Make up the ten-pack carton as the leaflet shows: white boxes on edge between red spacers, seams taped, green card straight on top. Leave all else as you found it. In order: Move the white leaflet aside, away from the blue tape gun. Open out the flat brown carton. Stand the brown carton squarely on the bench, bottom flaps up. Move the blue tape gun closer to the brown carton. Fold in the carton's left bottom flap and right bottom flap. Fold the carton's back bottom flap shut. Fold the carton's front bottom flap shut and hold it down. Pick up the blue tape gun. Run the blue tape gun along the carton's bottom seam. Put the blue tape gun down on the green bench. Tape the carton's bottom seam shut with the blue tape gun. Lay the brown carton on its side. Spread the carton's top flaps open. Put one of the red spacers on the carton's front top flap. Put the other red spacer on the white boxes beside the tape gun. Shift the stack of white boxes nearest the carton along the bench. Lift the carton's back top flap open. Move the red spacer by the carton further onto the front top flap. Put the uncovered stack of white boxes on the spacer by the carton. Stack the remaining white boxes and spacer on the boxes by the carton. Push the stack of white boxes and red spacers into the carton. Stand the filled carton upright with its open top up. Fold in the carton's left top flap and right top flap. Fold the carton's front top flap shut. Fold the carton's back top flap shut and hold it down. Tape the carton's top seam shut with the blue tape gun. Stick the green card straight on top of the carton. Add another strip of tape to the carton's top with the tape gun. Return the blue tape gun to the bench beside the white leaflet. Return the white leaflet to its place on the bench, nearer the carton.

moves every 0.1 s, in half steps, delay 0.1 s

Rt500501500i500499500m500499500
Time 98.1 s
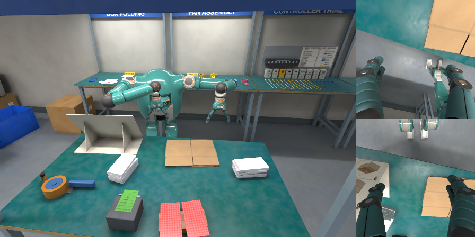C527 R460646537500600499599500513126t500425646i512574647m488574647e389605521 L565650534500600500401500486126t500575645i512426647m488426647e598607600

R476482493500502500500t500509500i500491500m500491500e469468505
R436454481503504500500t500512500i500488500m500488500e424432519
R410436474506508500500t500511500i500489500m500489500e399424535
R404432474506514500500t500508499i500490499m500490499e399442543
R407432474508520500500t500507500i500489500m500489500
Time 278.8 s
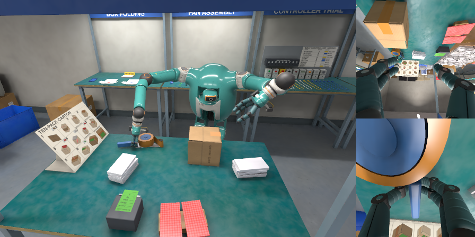C527 R420681514476597495519500402016t500482645i512516645m488515646e439590583 L566596445431572508488500401076t500547646i512454646m488454647e631582505

R501500504
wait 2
R499500501
R499502501
hold
R499502501
hold
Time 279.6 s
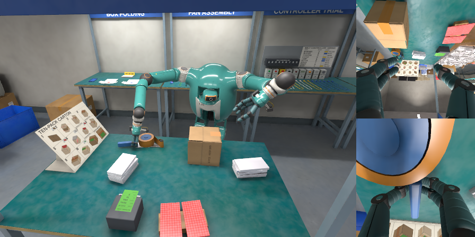C527 R420681514476597495519499402016t500482645i512516645m488515646e439590583 L567596445431571508488500401076t500547646i512454646m488454647e631582505

hold
R500500500
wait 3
Rt500515494i500488496m500492497
Rt500503499i500498499m500499499
Rt500499500i500501500m500501500
Rt500498500i500502500m500502500
Rt500497500i500503500m500503500
Rt500494500i500506500m500508500
Rt500488500i500513501m500513500
Rt500490500i500510501
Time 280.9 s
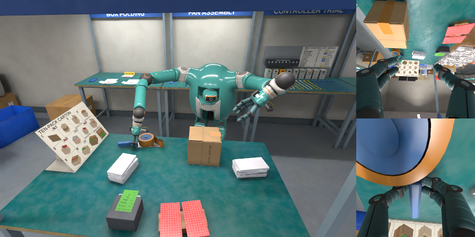C527 R420681514475597495519500402028t500476646i512521645m488521647e439590583 L566596445431571508488500401076t500547646i512454646m488454647e631582505

Rt500494500
hold
hold
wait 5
R503488500
R510460501
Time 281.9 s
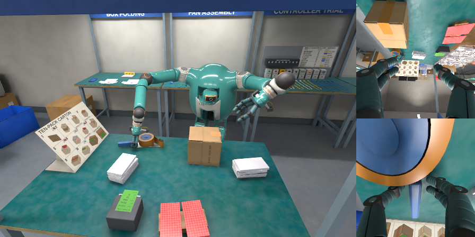C527 R420681514475597495519500402044t500468646i512530646m488530647e439590583 L566596445431571508488500401076t500547646i512454646m488454647e631582505

R514432503
R516420504
R513414504
R507406501e498452518
R500414500e503454514
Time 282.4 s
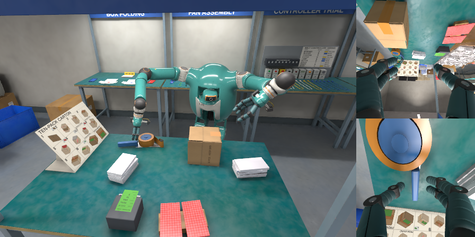C527 R423663515475597495519499402044t500468646i512530646m488530647e437580588 L567596445430571508488500401076t500547646i512454646m488454647e631582505

R500454500
R500490500
hold
hold
hold
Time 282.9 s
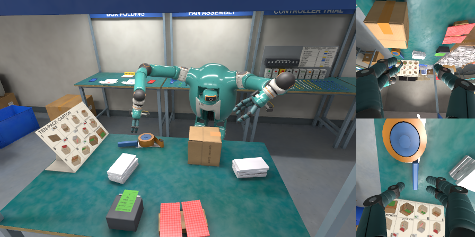C527 R423652515475597495519500402044t500468646i512530646m488530647e437574590 L566596445431571508488500401076t500547646i512454646m488454647e631582505

hold
R501498499
hold
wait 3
B500498503
B500495507
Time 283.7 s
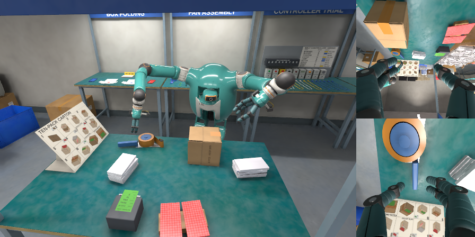C527 R424651515475597495519500402044t500468646i512530646m488530647e437574590 L566596445431571508488500401076t500547646i512454646m488454647e631582506

B499493512
B499491516
R500500500 B499488519
B500485523
B500482528
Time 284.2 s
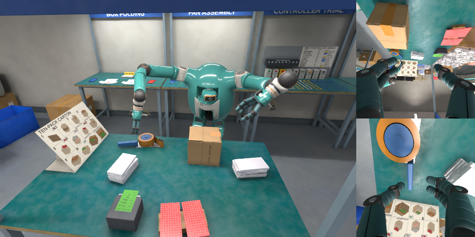C527 R426651509476597494524500403044t500468646i512530646m488530647e434574583 L572596448430571504494500400076t500547646i512454646m488454647e633582513

B499480531
R500500500 B499478535
B499477538
B499475541
B499472544
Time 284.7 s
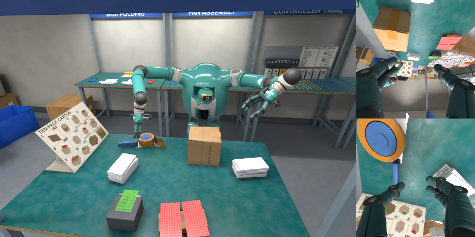C527 R430651497477597491535500407044t500468646i512530646m488530647e430574573 L583596454430571496506500400076t500547646i512454646m488454647e636582524

B499470547
B500469550
B500467552
B499466555
B499465556
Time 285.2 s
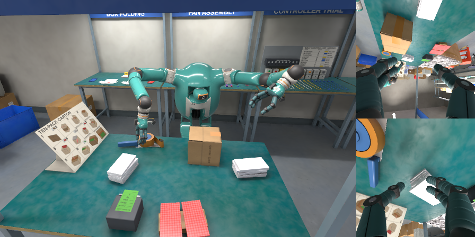C527 R440651480479597487552500415044t500468646i512530646m488530647e426574555 L598596465432571483524500403076t500547646i512454646m488454647e637582544

B500464558
B500463560
B499462561
B499461562
B500461562
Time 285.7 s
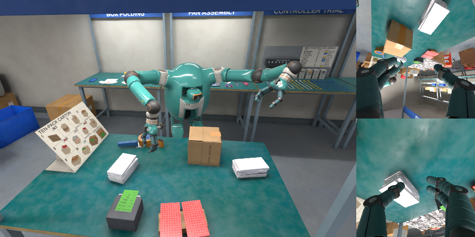C527 R456652462482597482570500429044t500468646i512530646m488530647e426574531 L613596483438571468545500411076t500547646i512454646m488454647e634582569

B500460563
B500461562
B500461563
B499461562
B499462562
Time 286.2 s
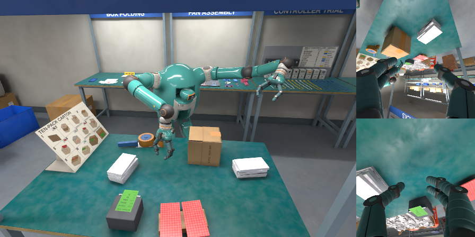C527 R477652447487597478585500448044t500468646i512530646m488530647e431574507 L624596505447571454565500424076t500547646i512454646m488454647e624582594

B500462561
B500463559
B499464557
B499465555
B499467554
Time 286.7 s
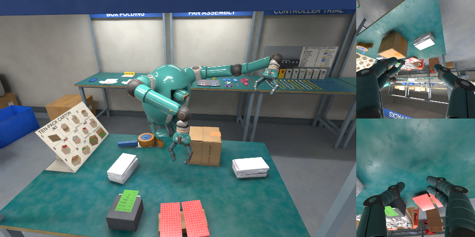C527 R500652437492597476595500469044t500468646i512530646m488530647e441574486 L630596528459571443581500442076t500547646i512454646m488454647e609582615

B500468552
B500469549
B499471546
B499473544
B499475540
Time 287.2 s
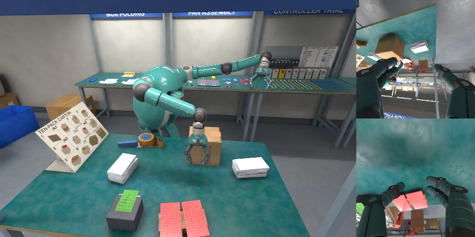C527 R521652434497597475599500488044t500468646i512530646m488530647e454574470 L631596549471571436591500459076t500547646i512454646m488454647e593582629

B499477537
B499479534
B499481530
B499484526
B500486522
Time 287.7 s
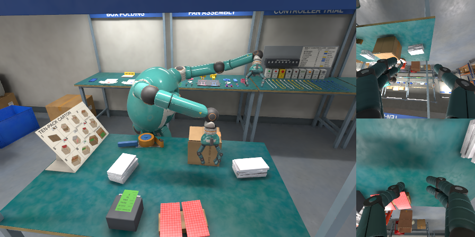C527 R536652434501597475600500502044t500468646i512530646m488530647e464574460 L628596563480571433596500472076t500547646i512454646m488454647e580582637

B500488518
B500491514
B499494510
B499496507
hold
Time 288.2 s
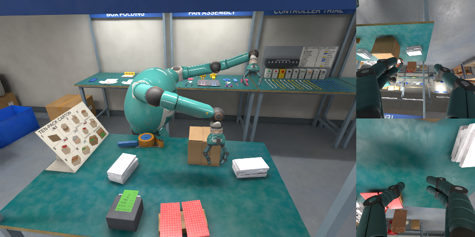C527 R543652435502597475600500508044t500468646i512530646m488530647e470574456 L627596569485571432598500478076t500547646i512454646m488454647e574582640

hold
hold
hold
hold
R499510510521510510500t500495500i500505501m500505500 L470528479499498513500t500495500i500505500m500505500
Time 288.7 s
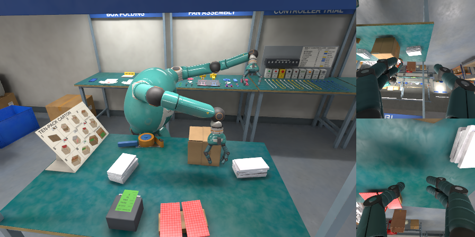C527 R543652435503597475600500509044t500468646i512530646m488530647e470574456 L627596570485571432598500478076t500547646i512454646m488454647e573582641

R498522524544518519500t500493500i500508501m500507500 L441558457496494524500
R498528530554520517500i500507500 L431574450494494528500t500495500i500505500m500505500
R498526530555520510500m500504500 L431568450494494528500t500495500i500505500m500505500
R496528530555520505500 L428566450496494530500t500499500i500501500m500501500
R494528528557520498500 L428566450496494530500t500497500i500503500m500503500
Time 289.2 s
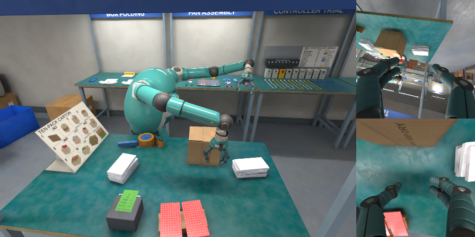C527 R542657442490599513599510497057t500462646i512537647m488537647e479584458 L612610560475565428597518483065t500542646i512460646m488460647e573594648

R494530528557520492500 L430568451494496528500t500499500i500501500m500501500
R493530530555518485500 L430570451494496528500t500496500i500503500m500503500
R491532531551520478500 L430570449496494530500t500498500i500501500m500501500
R491528528544520473500 L430568449496494530500t500499500
R494516517526512483500 L428566450494494528500
